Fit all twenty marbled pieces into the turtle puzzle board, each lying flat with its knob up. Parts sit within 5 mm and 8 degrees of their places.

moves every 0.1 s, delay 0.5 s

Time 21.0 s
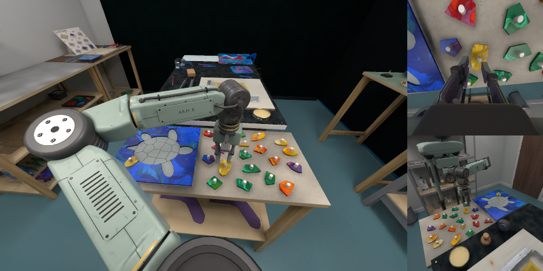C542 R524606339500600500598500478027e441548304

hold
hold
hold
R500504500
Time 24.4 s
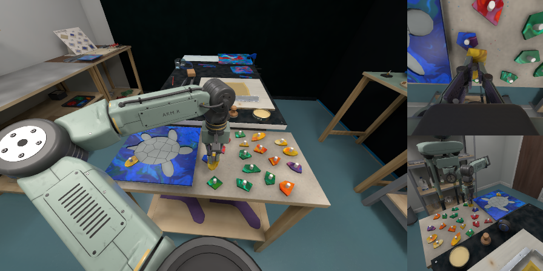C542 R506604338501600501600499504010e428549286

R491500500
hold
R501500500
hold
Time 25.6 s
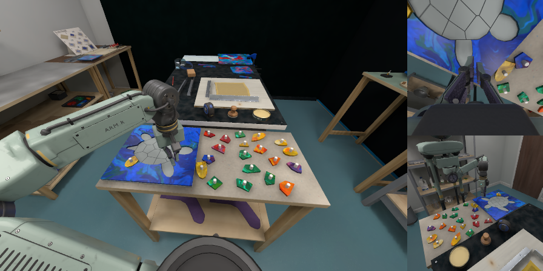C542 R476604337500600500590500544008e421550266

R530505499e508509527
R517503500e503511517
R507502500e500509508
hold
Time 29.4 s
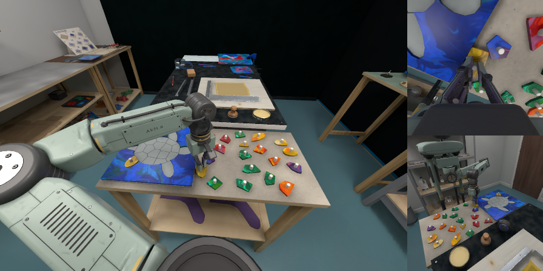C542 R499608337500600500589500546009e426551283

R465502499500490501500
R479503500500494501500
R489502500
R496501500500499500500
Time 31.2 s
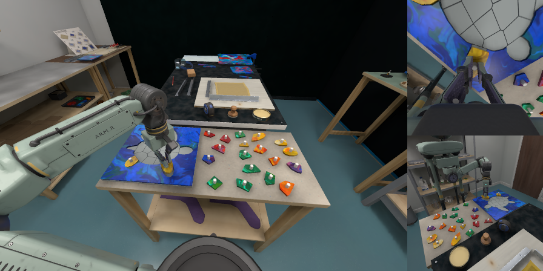C542 R468607337500600500571500571009e418555262

R500503499
hold
hold
R500500500500500500511
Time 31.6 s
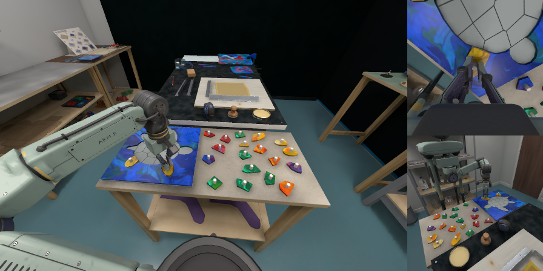C542 R468612337500600500571500570009e418557262

hold
hold
hold
hold
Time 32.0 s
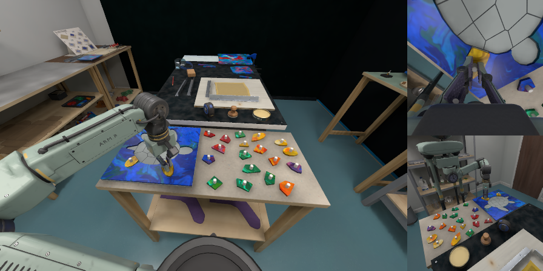C542 R468612336500600500571500570009e418558262

hold
hold
R500498500
R500495500e502493500
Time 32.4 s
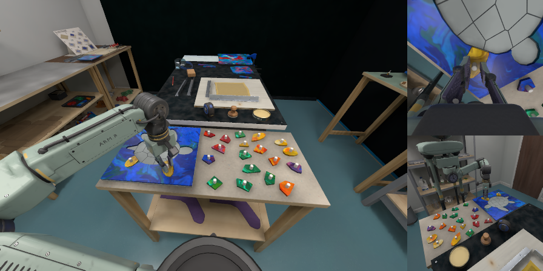C542 R468612336500600500571500570020e418558262

R500489500
R501485500500500500507
R504486502
R510490504
R524493510
R538494517
R551497522e519486547
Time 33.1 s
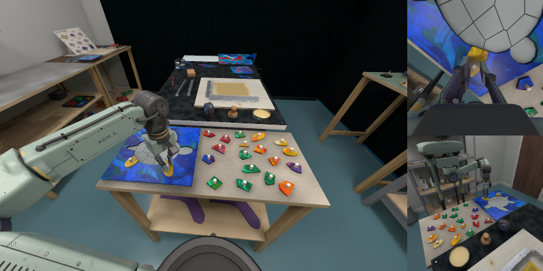C542 R468609336500600500571500571020e418555261

R557499524e524486551
R560500524e529489554
R559500525e533492552
R560500525e535505555
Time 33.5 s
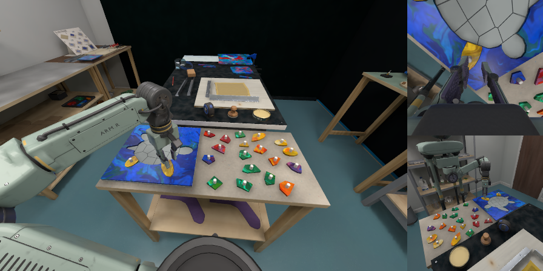C542 R478604341500600500571500570027e421552271

R561500525501500500500e538512554
R560501525e542507548
R559501525e547501542
R557501525e547500536
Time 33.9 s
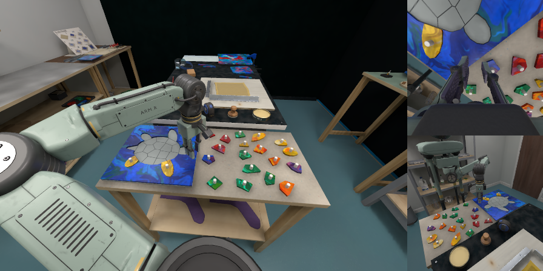C542 R500604349500600499571501570027e434547293

R554502523e547501531
R543503519e539502523
R533504515e530503516
R519504509
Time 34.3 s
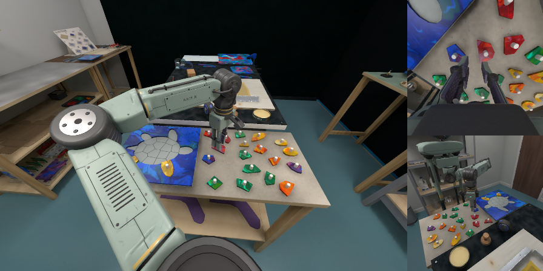C542 R526604360499600499571501570027e452549315

R510504505
hold
hold
hold
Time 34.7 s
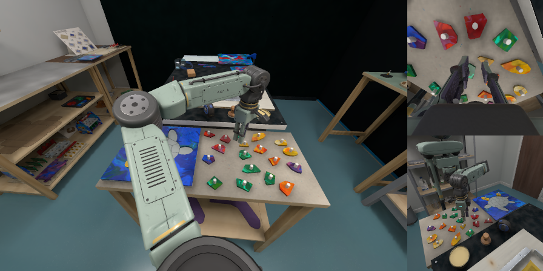C542 R547605369499600499571501570027e470550326

hold
hold
hold
hold
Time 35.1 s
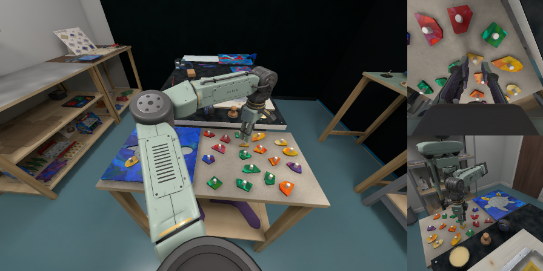C542 R551606371500600500571500570027e472551327

R500504500
R500509500
R500515500
R500518500
R500516500
R500512500500500500480
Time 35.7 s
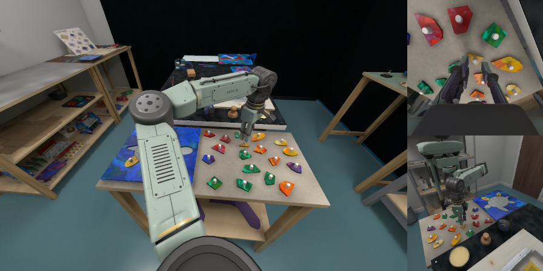C542 R551608371500600500571500570027e472551327

R500506500
R500502500
hold
hold
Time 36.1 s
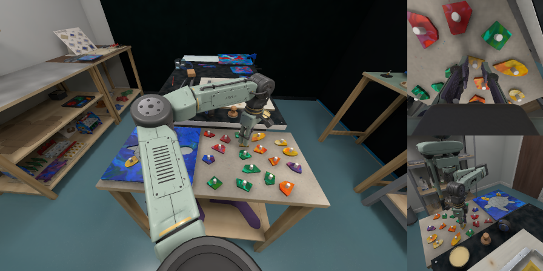C542 R551614371500600500571500570027e471555328

hold
hold
hold
hold
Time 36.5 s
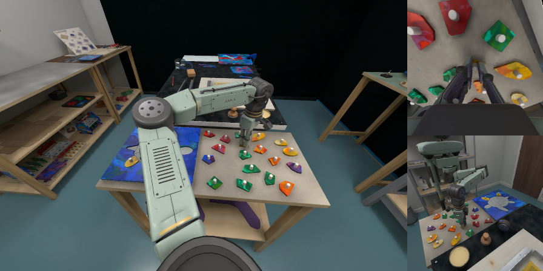C542 R551615371500600500571500570010e471555328

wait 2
R500497500
R499493500
R496483500e498490496
R490475500e495485493
R475476499500501500500e482487487
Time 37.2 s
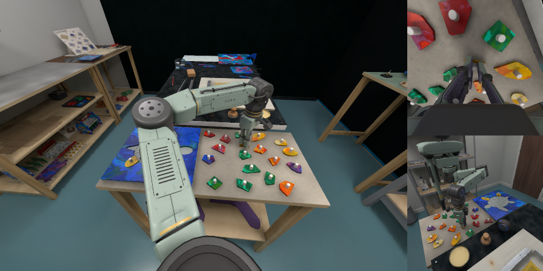C542 R551615371500600500571500570009e471555328

R459483497500502500500e469493482
R447491497500503500500e461498478
R442496497499503500500e458502474
R437499497499503500500e458504471
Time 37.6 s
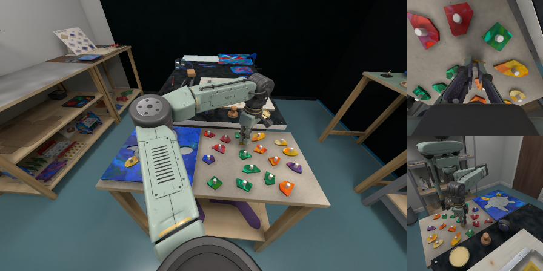C542 R547607371500600500571500570009e470552326

R438500496500503500500e461505469
R436500496500503501500e464504468
R437500496500503501500e468506469
R437500497499503500500e471507469
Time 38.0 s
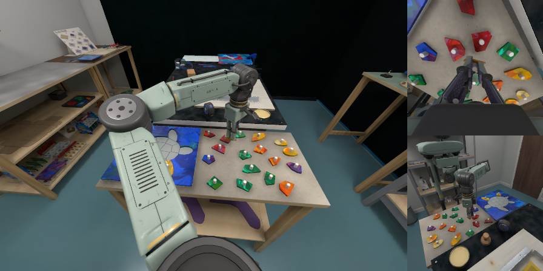C542 R528604370500600500574500568009e454550317

R437501497499503500500e474506468
R437500497500503501500e477506469
R439499496500503501500e480507471
R437500496500503500500e483506473
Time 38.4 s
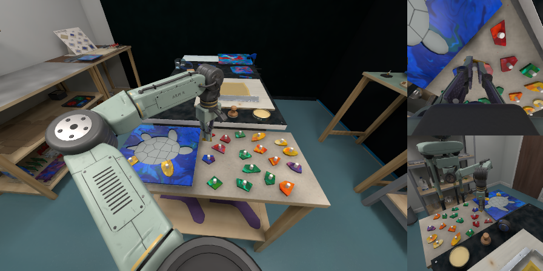C542 R501604368500600501577500564009e438552303

R438501497500503500500e486505475
R437500497500502501500e488505477
R437500497500502501500e490505479
R440501496500503501500e492505482
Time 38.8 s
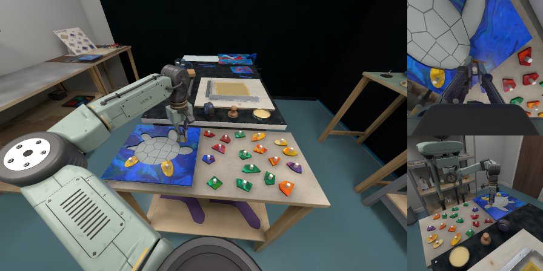C542 R474604367500600500579500561009e428556290

R444501496500503501500e494505487
R454501498500502501500e497502493
R465502499500502500500e498501495
R480502500
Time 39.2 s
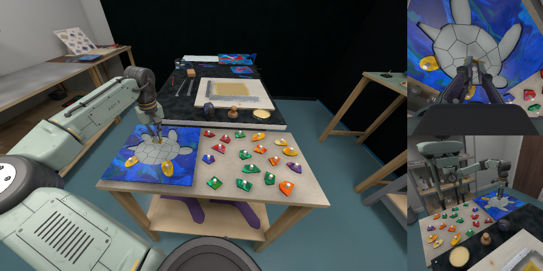C542 R447604365500600500582499558009e422558280

R490502500500500501500
hold
hold
R500500500
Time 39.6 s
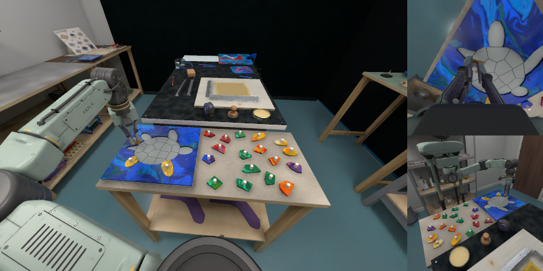C542 R426604364501600500584499554009e421560275

hold
hold
hold
hold
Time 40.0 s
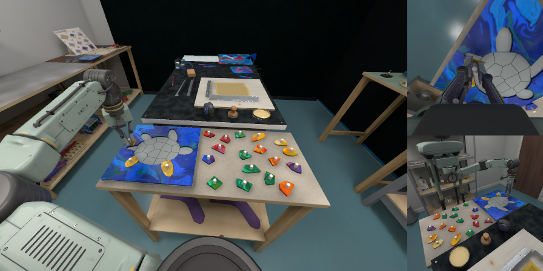C542 R424605364500600500584500554009e420560275

R500504500500502500500
R500508499500504500500
R500512499
R500513500
R500511500
R500508500
R499507500
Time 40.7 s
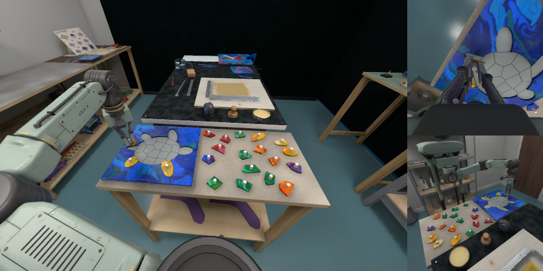C542 R424607364500600500586500551009e420561275

R498506500
hold
hold
hold
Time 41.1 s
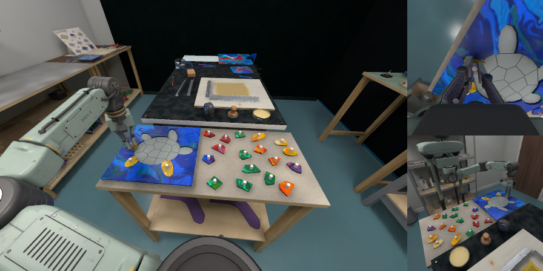C542 R424612364500600500586500551009e420564275

R500500500500500500511
hold
hold
hold
hold
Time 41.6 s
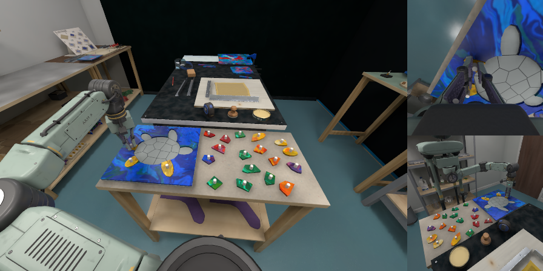C542 R424613364500600500586500551009e419565275

hold
hold
hold
R500499500
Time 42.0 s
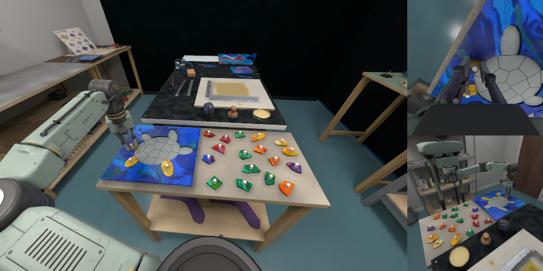C542 R424613364500600500586500551020e419565275

R500497500
R500492500
R500487500
R502485500500500500506
R506487500e502491500
R518490500500498500500e502492500
R535493499500497500500e503491503
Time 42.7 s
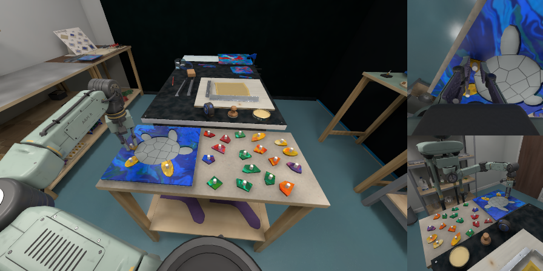C542 R424611364500600500586500551020e419564275

R550496499500497500500
R559497499500496500500
R565499499500495500500e507493515
R566500498500495500500e509492518
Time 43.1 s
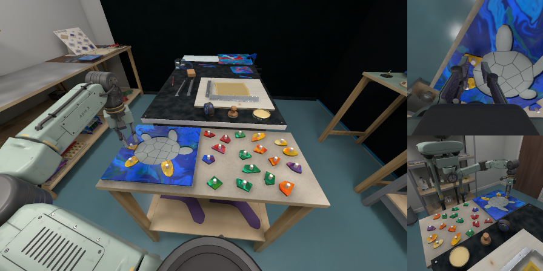C542 R427605364500600500585500552026e420561275

R567500498499496499500e511493522
R565500499499496499500e513494525
R566500499500495499500e517492528
R566500498500495499500e519492529
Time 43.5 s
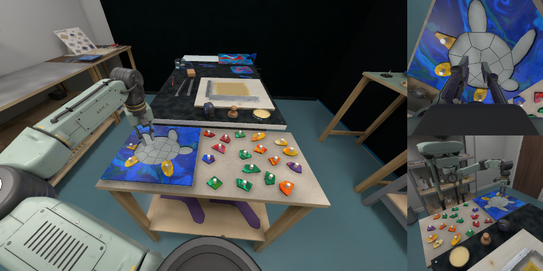C542 R451604363499600501582500557026e422558279

R566500499500495499500e523492532
R567500499500495499500e527492534
R565501499500496500500e530493534
R566500499500496499500e534492534
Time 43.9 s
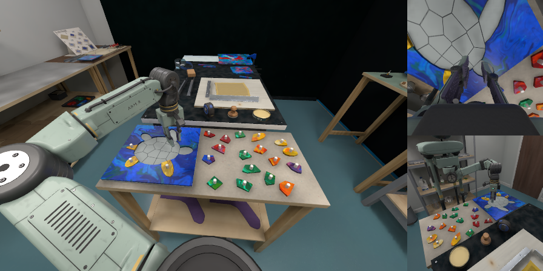C542 R480604363499600500578501563026e428554289

R566499499500495499500e537492533
R565500499500495499500e541493532
R565500499501496499500e544494530
R565500498501496500500e547496529
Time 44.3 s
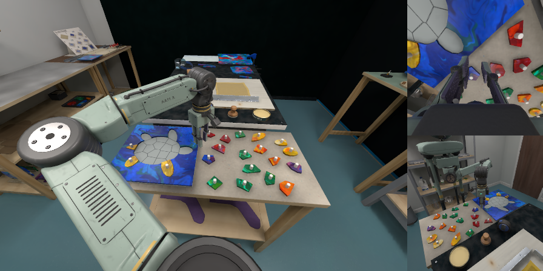C542 R512604362499600500573501569026e440550304

R567500498500495500500e551501529
R567500499500495499500e552511528
R567500499500495499500e555512524
R566500499501495499500e558505518
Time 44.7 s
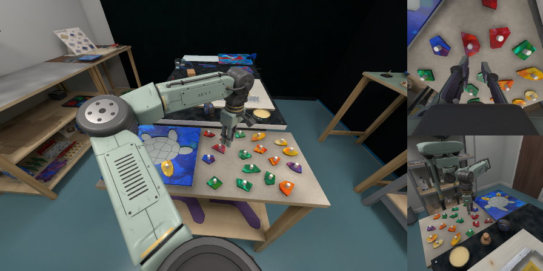C542 R540604361499600500568500573026e458547318

R564501498501496500500e557502512
R563501498501496499500e559504509
R555503499500496499500e552504504
R542504500501497499500e540503501
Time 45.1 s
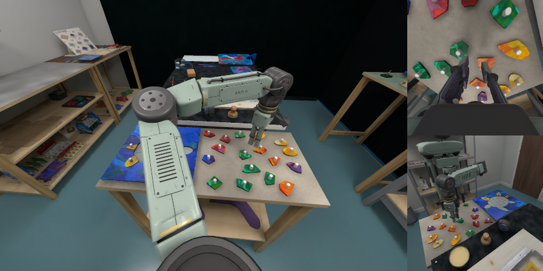C542 R568604360499600499562501578026e481550329

R528504500501498499500e527503500
R514504501
R505503501
R501501501
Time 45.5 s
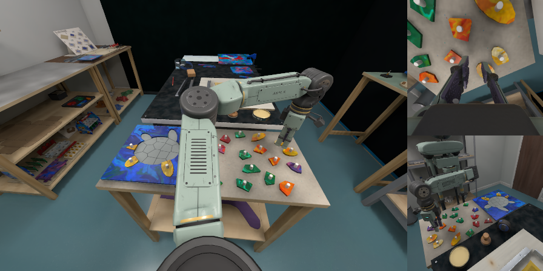C542 R591605359499600499558501582026e505551333

hold
hold
hold
R500500500
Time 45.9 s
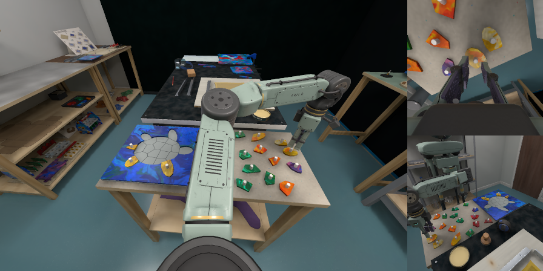C542 R599606359500600500556500583026e513552333

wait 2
R499504501
R499509501
R499515501
R500519501
R500517500
R500511500500500500481
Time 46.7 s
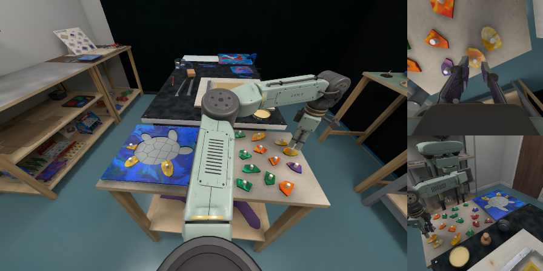C542 R599607360500600500556500583027e513553333

R500505500
R500502500
hold
hold
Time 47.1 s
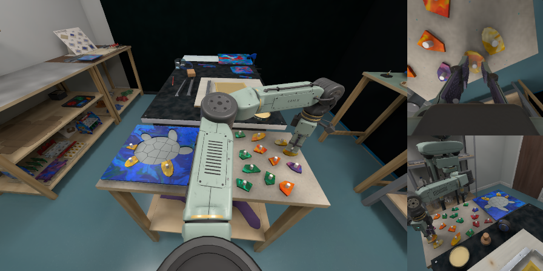C542 R599614360500600500556500583026e513556334

hold
hold
R500500500500500500497
hold
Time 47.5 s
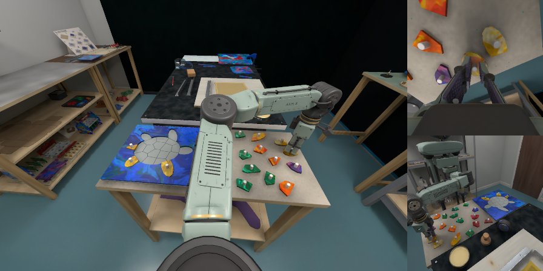C542 R599615360500600500556500583011e512557334

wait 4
R500497500
R500493500
R497483500500502500500e498489497
R491475500500507500500e494485497
R479475500500517500500e481488498
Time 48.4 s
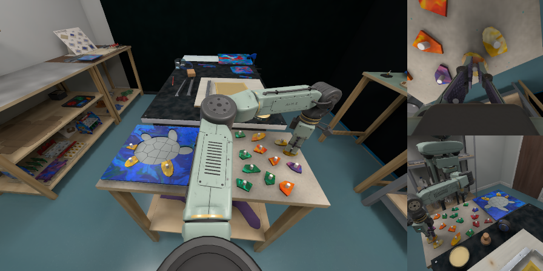C542 R599615360500600500556500583010e512557334

R467482499500527500500e468494499
R456491500500534500500e458499499
R451496500500539500500e453503498
R449499500499541501500e452507496
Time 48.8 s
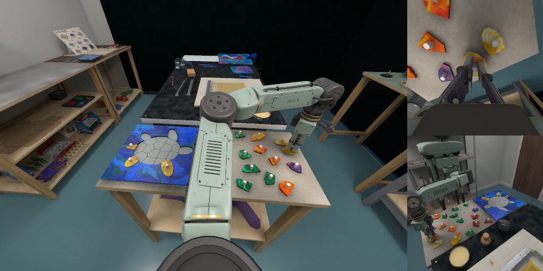C542 R596607360500600500562500578010e511553334

R447500500499542501500e452509493
R448501500499542501500e454510491
R448500500500542500500e453511488
R447500500500543500500e455512486
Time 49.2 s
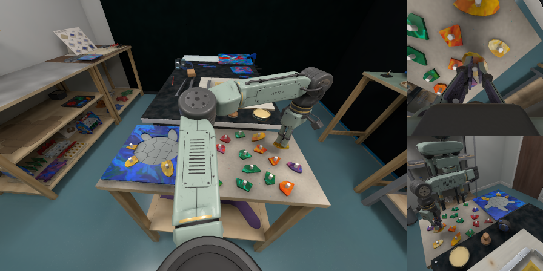C542 R580604360501600501590499544010e494552333

R448500500500542501500e458513484
R449500500499541501500e461506481
R448500500499542501500e461497476
R447500500500543501500e461501474
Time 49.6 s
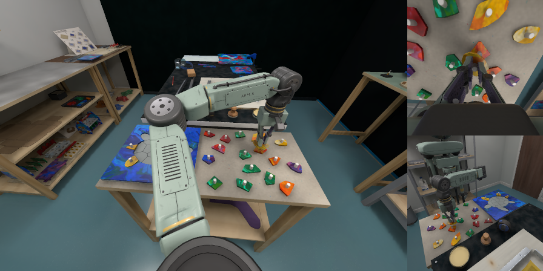C542 R558604360501600501599500483010e473556329

R447500500500543501500e463497471
R449501500500542500500e467498471
R448500500500542500500e469503471
R449500499500542501500e472500470
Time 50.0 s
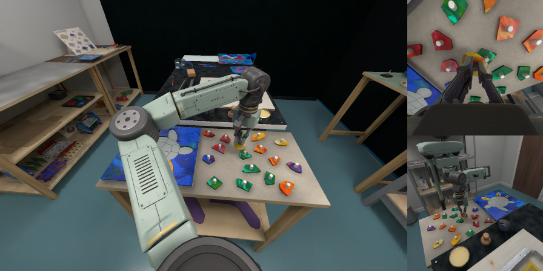C542 R536603360501600500571500429010e456559321

R449500500500542501500e475499470
R450500500500541501500e478496470
R454501500499538500500e482497473
R462501500500531500500e486502479
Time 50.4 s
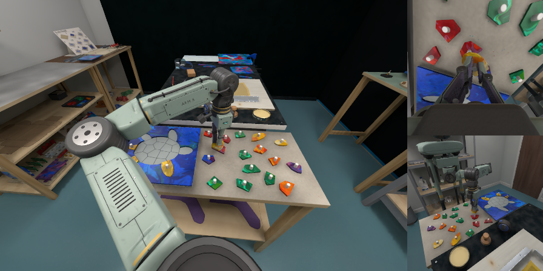C542 R513604360501600501516500401010e440560308

R470502500500524501500e489507485
R483502500500515501500
R492502500500507501500
hold
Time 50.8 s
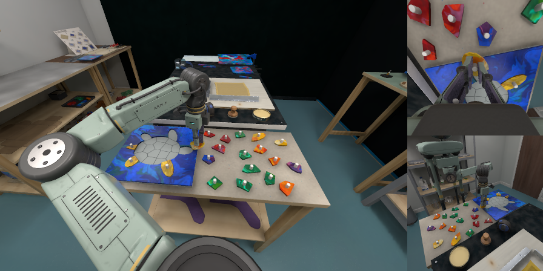C542 R492604360501600500458500409010e430559295

R499501500500501500500
R500500500
hold
hold
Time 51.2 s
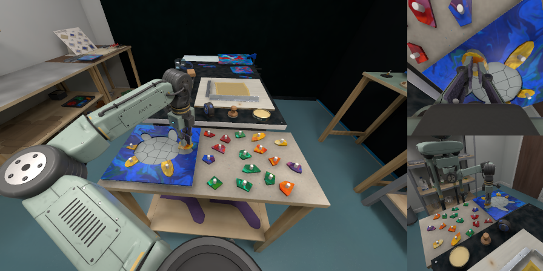C542 R483605360500600500437500422010e427561291

hold
hold
R501504499500502500500
R501508499500504500500
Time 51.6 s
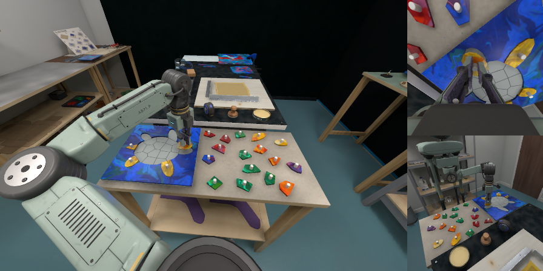C542 R483605360500600500436500423010e427562291

R500512500
R500514500
R500512500
R500508500
R500506500
R500505500
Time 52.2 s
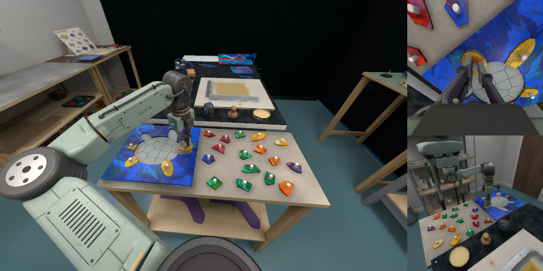C542 R483607359500600500434500425010e427564291

R500503500
hold
hold
R500500500500501500510
